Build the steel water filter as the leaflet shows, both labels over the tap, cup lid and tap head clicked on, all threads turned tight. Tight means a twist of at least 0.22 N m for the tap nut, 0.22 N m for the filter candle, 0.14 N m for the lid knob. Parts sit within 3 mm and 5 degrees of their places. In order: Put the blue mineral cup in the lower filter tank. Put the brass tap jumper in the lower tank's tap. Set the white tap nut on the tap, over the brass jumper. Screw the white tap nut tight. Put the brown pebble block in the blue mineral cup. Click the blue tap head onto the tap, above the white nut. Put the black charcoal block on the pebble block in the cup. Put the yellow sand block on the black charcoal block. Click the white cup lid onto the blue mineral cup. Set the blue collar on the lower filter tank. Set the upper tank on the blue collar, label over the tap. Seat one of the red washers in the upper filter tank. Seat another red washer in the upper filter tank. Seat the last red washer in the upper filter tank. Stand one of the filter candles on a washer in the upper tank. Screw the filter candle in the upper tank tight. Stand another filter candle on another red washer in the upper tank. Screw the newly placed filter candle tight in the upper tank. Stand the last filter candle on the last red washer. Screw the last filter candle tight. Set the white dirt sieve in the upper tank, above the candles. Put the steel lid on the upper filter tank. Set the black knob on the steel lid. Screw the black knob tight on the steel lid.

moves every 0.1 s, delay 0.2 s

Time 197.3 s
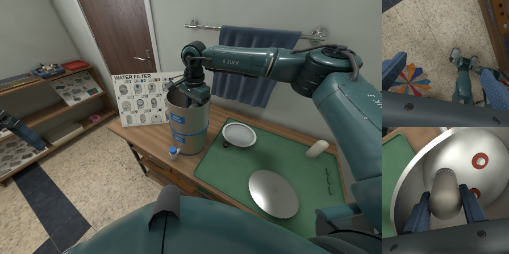C545 R501585352501600500456501590041e567528318 L388569294499600501595501531110e363537228 E492545

R501506500501559502500
R501506500501560501500
R501505500501559501500
R501505500501560501500
R501505500501560501500
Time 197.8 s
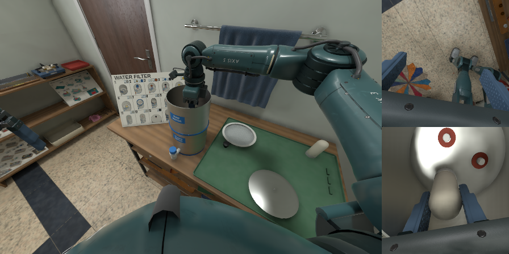C545 R500585352501600499548500588041e567526318 L388569294499600501595501531110e363536228 E492545

R501505500501560501500
R501505500500558501500e501495499
R501505500500558501500e500494499
R501505500500559501500e501496499
R501505500500559501500e501496499
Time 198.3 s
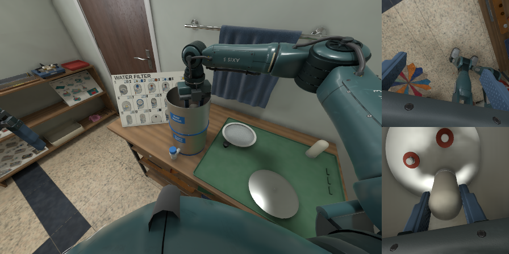C545 R501585352501600500600499499041e567524317 L388569294499600501595501531110e363537228 E492545

R500505500500560501500
R500505500501560501500
R500505500501544501500
R500505500501521501500
hold
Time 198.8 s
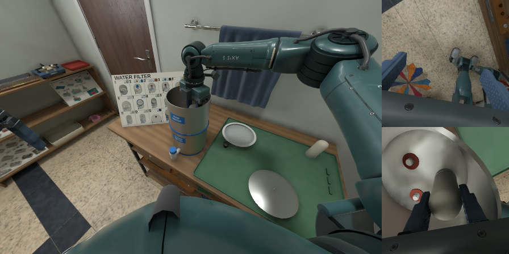C545 R501585352501600499549499413041e566521317 L388569294499600501595501531110e363537228 E492545

R500505500501502501500
hold
hold
R500505500501504501500
R500505500501507501500
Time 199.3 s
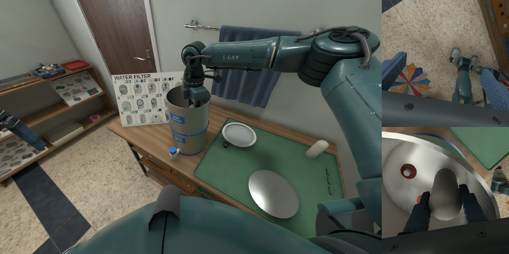C545 R501585352501600499540499408041e566521317 L388569294499600501595501531110e363537228 E492545

R500505500501507501500
hold
hold
R500505500501504501500
R500505500501506501500
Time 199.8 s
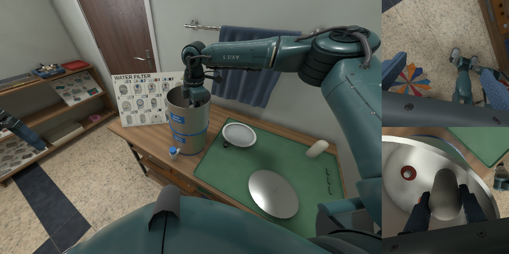C545 R501585352501600499535499406041e566521317 L388569294499600501595501531110e363537228 E492545

hold
hold
R500500500500500500500
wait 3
R500500500500500500510
R500500500500500500509
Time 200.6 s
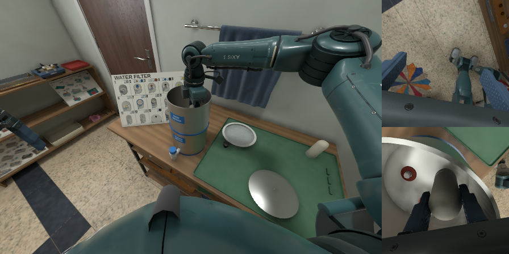C545 R501585352501600499531499405041e566521317 L388569294499600501595501531110e363536228 E492545

hold
hold
hold
R500492500501501501500
R499480500
R499465500500501501500
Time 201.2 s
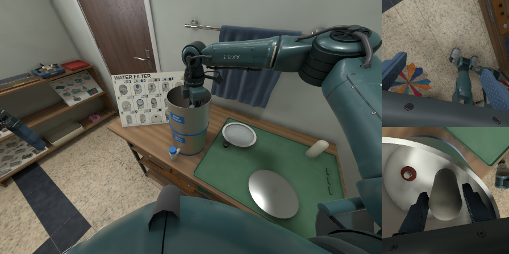C545 R501584352501600500531500405050e567520316 L388569294499600501595501531110e363536228 E492545

R500454500
R506457499
R515469498
R532483498
R548493497500500500510
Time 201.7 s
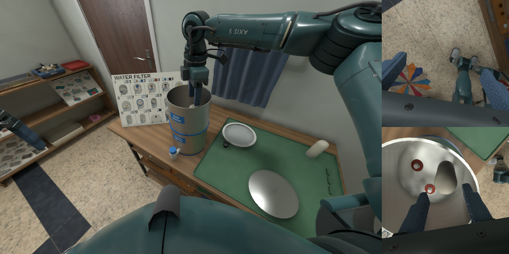C545 R502566352500600500530500405050e569512313 L388569294499600501595501531110e363537228 E492545

R559503496
R561510495
R560515495
R560519495
R559521495500499499500e540514475
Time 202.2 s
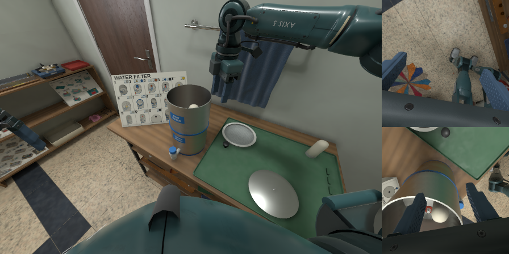C545 R533566350499600501530501405060e594515305 L388569294499600501595501531110e363536228 E492545

R559522496500498499500e537514473
R559522496e534516472
R560522495499499499500e531519472
R558521495e527516471
R559522496500499500500
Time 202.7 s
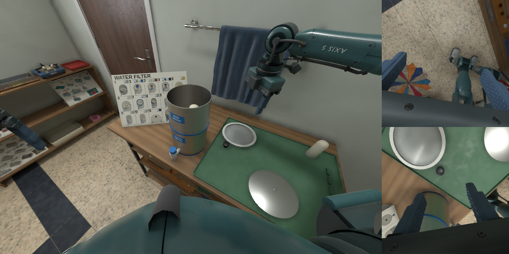C545 R561576348500600500532501405060e614524290 L388569294499600501595501531110e363536228 E492545

R559522496500498500500
R559522495
R559522495500499499500
R559522495500499499500
R558521495
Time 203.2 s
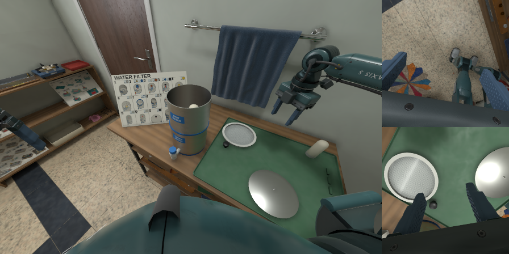C545 R593588345499600500534500406060e624533275 L388569294499600501595501531110e363537228 E492545

R559521495500499499500
R559522495500498499500
R558522495
R557522496501499500500
R556523496501499500500
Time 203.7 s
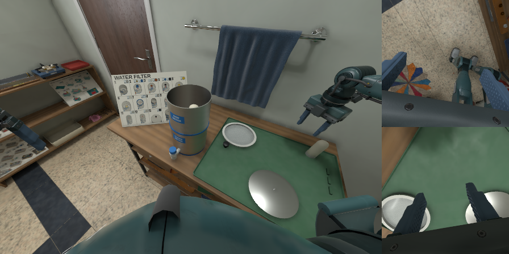C545 R624599343500600499537500407060e627537268 L388569294499600501595501531110e363536228 E492545

R545521496500499499500e496501508
R532517498500499499500e495500509
R517510500e497500506
Re499500502
R500500500
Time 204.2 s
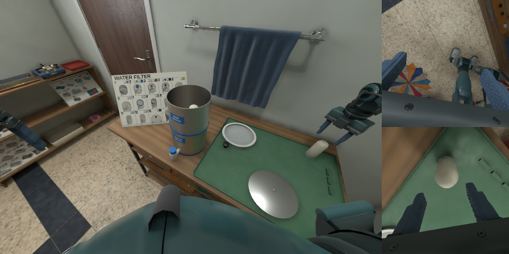C545 R648611341500600500538500408060e626539271 L388569294499600501595501531110e363537227 E492545

hold
hold
R500503500
R500508500
R500519500
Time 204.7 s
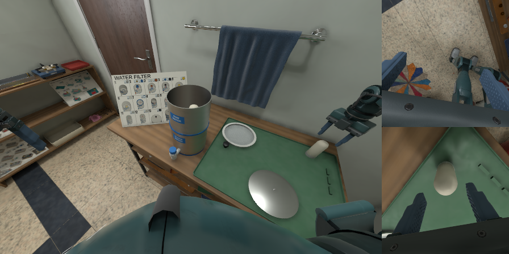C545 R648611341500600500538500408060e626539271 L388569294499600501595501531110e363537228 E492545

R500531500
R500532500
R500525500500500500460
R500514500500500500460
R500505500500500499460
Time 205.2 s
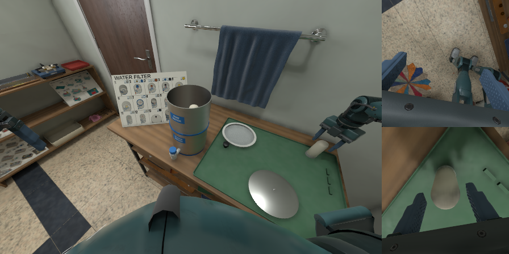C545 R648623341500600500538500408060e624542275 L388569294499600501595501531110e363537227 E492545

R500501501500500499460
R500500500500500500490
R500500500500500500490
R500500500501500500490
hold
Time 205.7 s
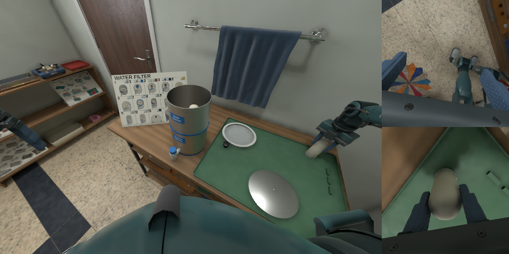C545 R648626341500600500538500407041e624542276 L388569294499600501595501531110e363537228 E492545

hold
hold
hold
R500492500
R500485500
R500482500
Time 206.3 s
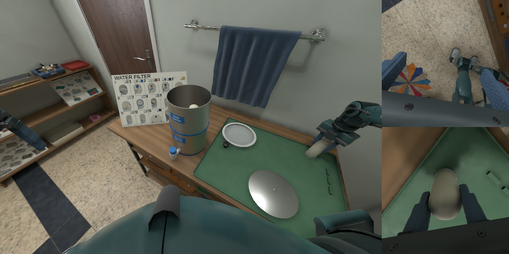C545 R648625341500600500538500408041e625542275 L388569294499600501595501531110e363537227 E492545

R499484500
R500490500
hold
R500499500
hold
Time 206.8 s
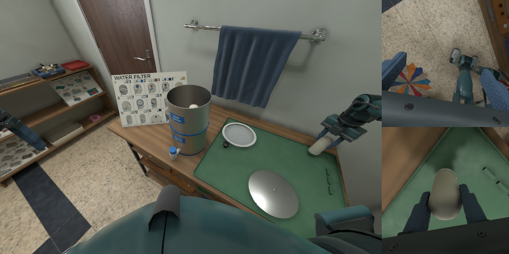C545 R648618341500600501538500408041e626540273 L388569294499600501595501531110e363537228 E492545

hold
B502504495
B506510485
B511517474
B515523465
B519527458
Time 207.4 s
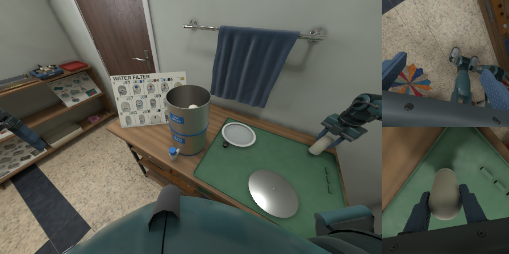C545 R648618341500600501538501408041e625540273 L388569294499600501595501531110e363537228 E492545

B521531453
R500500500 B522533450
B523534448
B522531450
B520529454
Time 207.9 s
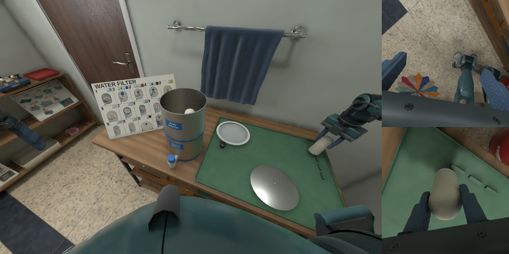C545 R648618341500600501538500408041e625540271 L388569294499600501595501531110e361537231 E492545

B517525461
B513520469
B509514479
B504507490
hold
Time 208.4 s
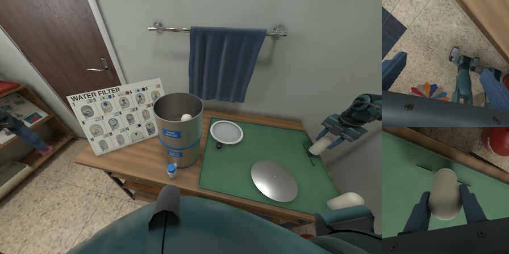C545 R648618341500600501538500408041e626540272 L388569294499600500595501531110e364536227 E492545

hold
hold
hold
R494488500500495500500
R486476500500488500500
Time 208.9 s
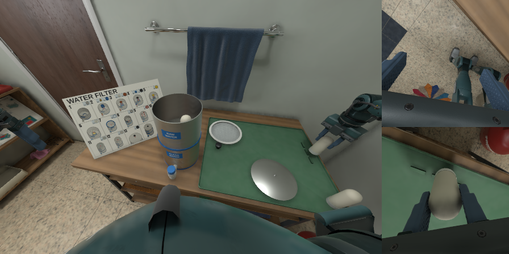C545 R648618341500600501538500408041e626540272 L388569294499600501595501531110e363537227 E492545

R471470500500476500500
R458469500499465500500
R450470500499459500500
R449473500500458500500
R450475500500457500500
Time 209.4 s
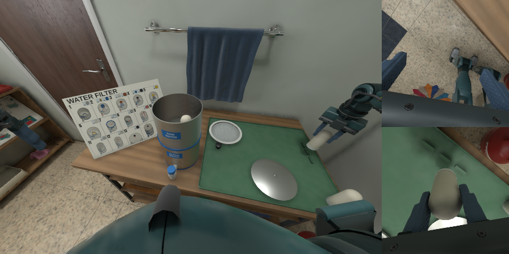C545 R631604341501600500577500436041e628538266 L388569294499600501595501531110e363537228 E492545

R450475500499457500500
R449475500499457500500
R449476500500458501500
R449476500500458501500e494490513
R449475500499457500500
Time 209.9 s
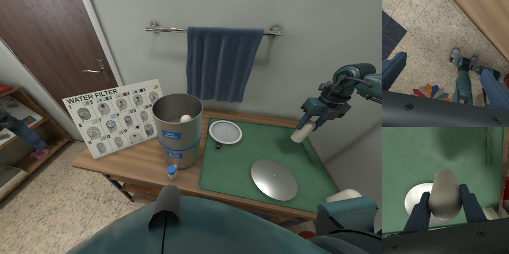C545 R605591341500600501599500510041e627537268 L388569294499600501595501531110e363537228 E492545

R450475500500458500500
R448475500500457500500
R449475500500458500500
R449475500500458500500e483483526
R450476500500458500500e481483526
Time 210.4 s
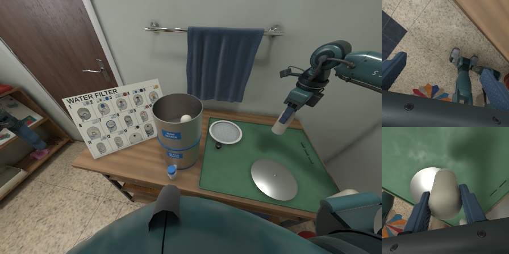C545 R577577340500600501563499578041e622530279 L388569294499600501595501531110e363536228 E492545

R450476500500458500500e478484527
R449475499500457500500e475483527
R449475500500457500500e472482527
R450475500500458500500e469483526
R450475500500457500500e466485526
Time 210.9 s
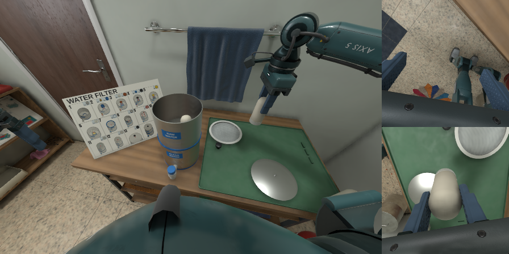C545 R553566340500600500496500600041e609521294 L388569294499600501595501531110e363536227 E492545

R450475499500457500500e464485524
R450477499500458500500e462485522
R449478500500458500500
R448480500500457500500
R448486500501458500500
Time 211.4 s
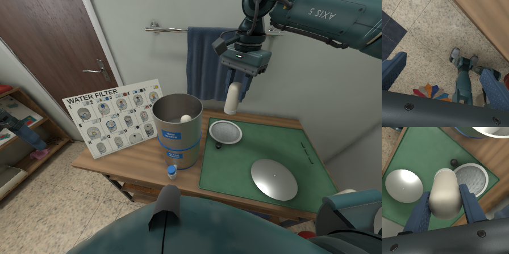C545 R527553340500600500426500568041e589513306 L388569294499600501595501531110e363537228 E492545

R447492500501458500500
R446500500500457500500
R447505500500458500500
R447509500501458500500e452503507
R448510500501459500500e453503503
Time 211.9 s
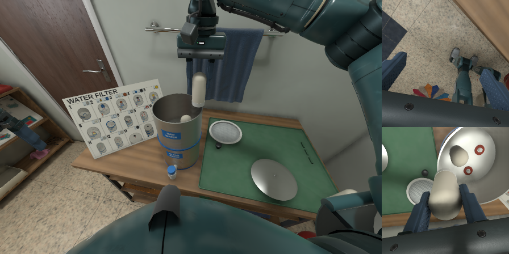C545 R496549340501600499401501488041e564512314 L388569294499600501595501531110e363537227 E492545

R458511500501467500500
R471510500500476500500
R485506500500487500500
hold
hold
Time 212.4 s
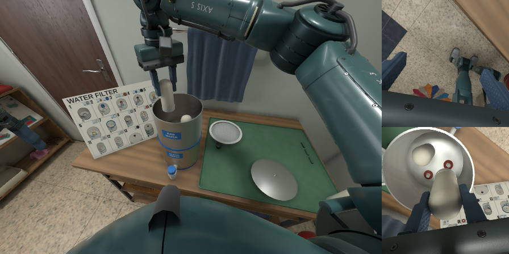C545 R476554339501600500421501439041e546515315 L388569294499600501595501531110e363537227 E492545

hold
hold
R500514501
R500529501
R501543500
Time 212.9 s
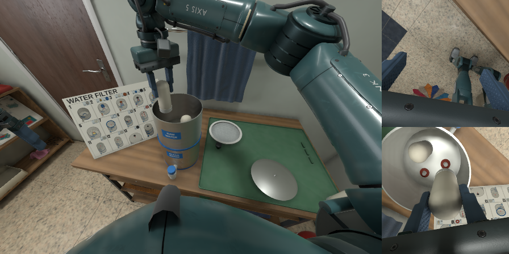C545 R476554339501600500421501439041e546516316 L388569294499600501595501531110e363537228 E492545

R501547500
R500545500
R500537500
R500523500
R500510500
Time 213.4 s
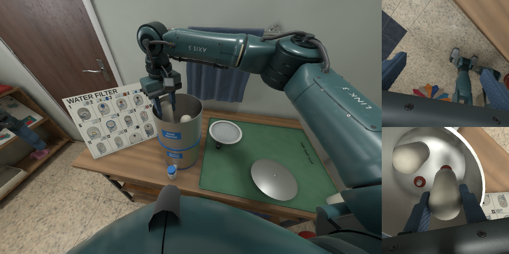C545 R476577339501600500421501439041e548527319 L388569294499600501595501531110e363537227 E492545

hold
R500500500
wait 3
R500500499
R499502499
R500504499
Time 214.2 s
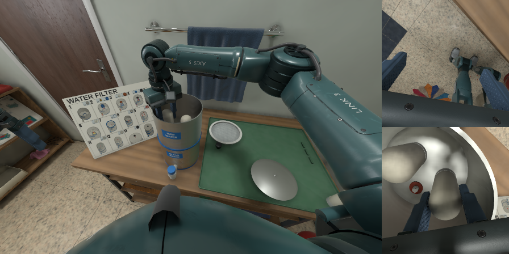C545 R476582339501600500421501439041e549528319 L388569294499600501595501531110e363537228 E492545

R500505500
R500505500
hold
R500502500
R500501500
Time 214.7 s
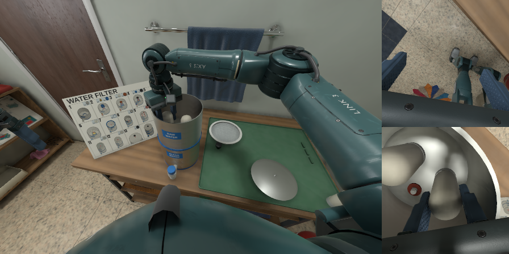C545 R476584339501600500421500439041e549529319 L388569294499600501595501531110e363537227 E492545

R500500500500500500500
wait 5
R500501500501525500500
R500502500501549500500
R500503500500560500500
R500503500500560501500
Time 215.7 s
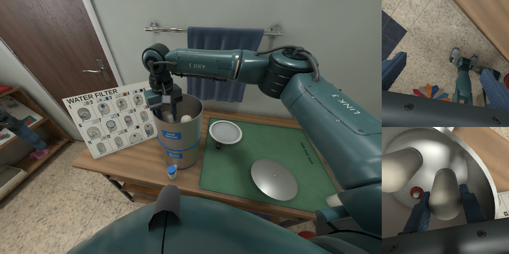C545 R476584339501600499402500480041e549529319 L388569294499600501595501531110e363537228 E492545

R500504500500561501500
R499504500500561501500
R499504500500560501500
R499504500500560501500e501494499
R499504501501560501500
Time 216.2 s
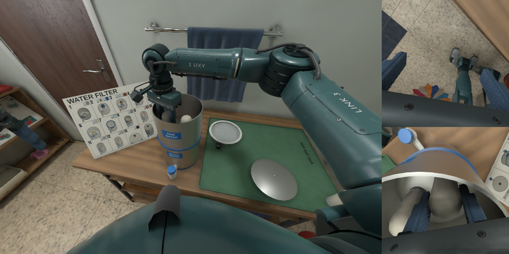C545 R476584339501600499439501579041e548528319 L388569294499600501595501531110e363537228 E492545

R500503501501561501500
R500503501501560501500
R500503501501560501500
R500503501501561501500
R500503501501561501500
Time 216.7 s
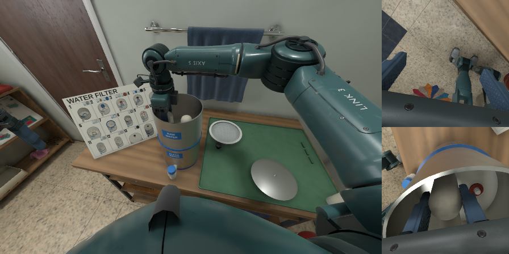C545 R476584339501600499533501594041e548525318 L388569294499600501595501531110e363537228 E492545

R500503501501561501500
R500503501501561501500
R500503501501560501500e500491498
R500503501501561501500
R500503501501561501500
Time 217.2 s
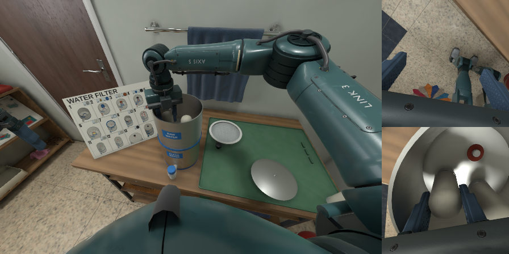C545 R476584339500600499600500500041e548521318 L388569294499600501595501531110e363537228 E492545

R500503501501561501500
R500503500501561501500
R500503500501557501510
R500503500501536501509
hold
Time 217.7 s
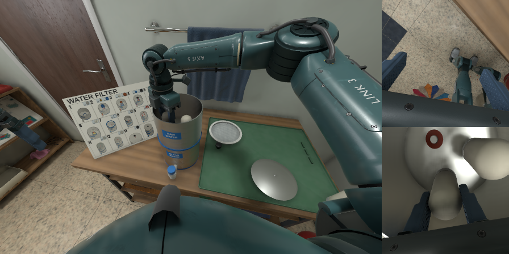C545 R476585339501600500550499413050e547517316 L388569294499600501595501531110e363536228 E492545

hold
R500499500501496500500
R499498500500475500500
R499497500500453500500
R500498501500442499500
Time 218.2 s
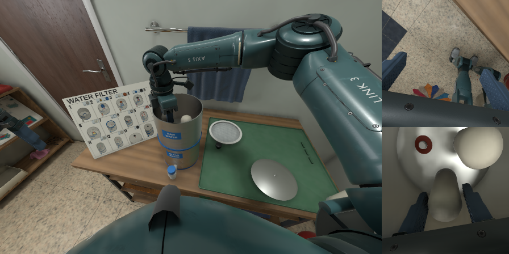C545 R476584339500600500558500418050e547517316 L388569294499600501595501531110e363537228 E492545

R501499500501440499500
R500500500500440499500
R500500500500440499500
R500501500500441499500e501505501
R500501500501441500500
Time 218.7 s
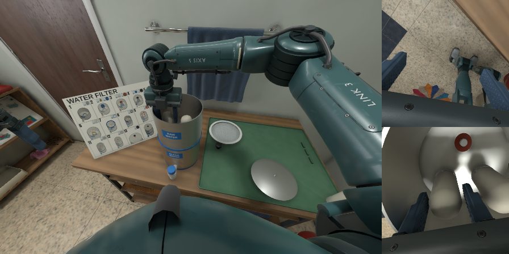C545 R476584339500600500597500525050e548522318 L388569294499600501595501531110e363537228 E492545

R500500500500440500500
R500500500500440499500
R500500500500441499500
R500500500500440500500
R500500500500440500500
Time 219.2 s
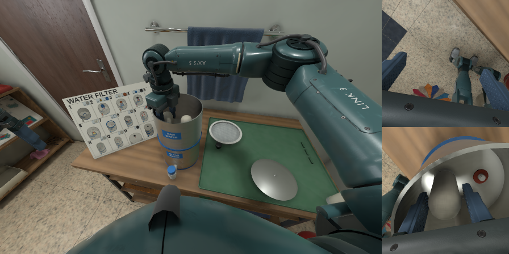C545 R476584339500600500523500597050e549525318 L388569294499600501595501531110e363537228 E492545

R500501500501439500500
R500500500501440499500
R500500500500440499500
R500500500500440499500
R500501500500440499500
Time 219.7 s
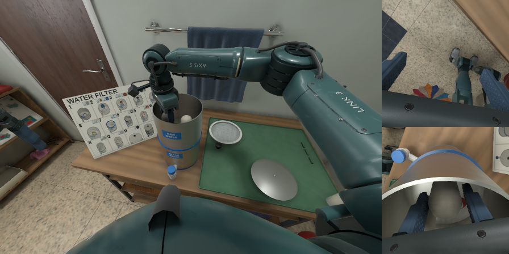C545 R476584339500600500430500572050e549528319 L388569294499600501595501531110e363537228 E492545

R500500500500439499500e499501500
R500500500500439500500
R500500500500441500500
R500500500500444499460
R500500500500464499460
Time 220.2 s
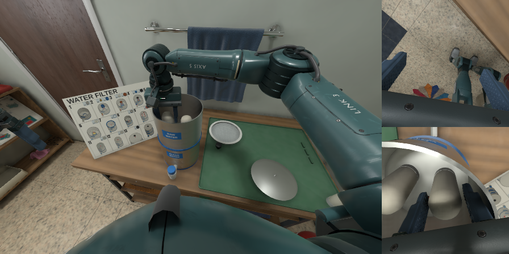C545 R476584339500600500408500460050e549530319 L388569294499600501595501531110e363537228 E492545

R500500500500487500460
R500500500500498500490
R500501500500504500490
R500502500500524501490
R500503500500546501500
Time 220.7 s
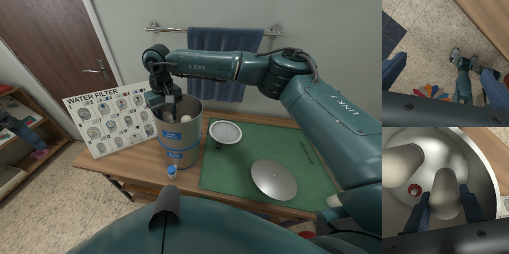C545 R476584339500600500415500447041e549530319 L388569294499600501595501531110e363537228 E492545

R500504500500557501500
R500505500500560501500
R500505500500561501500e502495499
R500505500500560501500
R500505500501561501500
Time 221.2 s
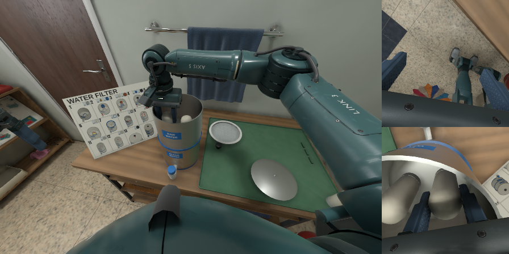C545 R476584339501600500411501545041e548528319 L388569294499600501595501531110e363536228 E492545

R500505500501561502500
R500505500501560502500
R500505500501560501500
R500505500501560501500
R500505500501560501500
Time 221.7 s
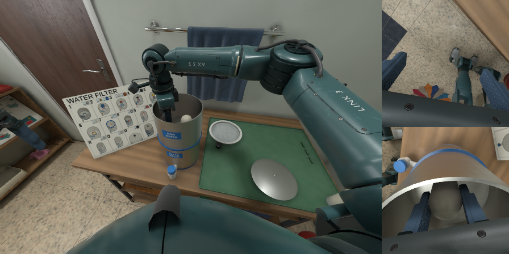C545 R476584339501600499500501600041e548526319 L388569294499600501595501531110e363537228 E492545

R500505500501560501500
R500505500501559501500
R500505501501559501500e501493499
R500505500501560501500e499492499
R500505500501560501500e500494499
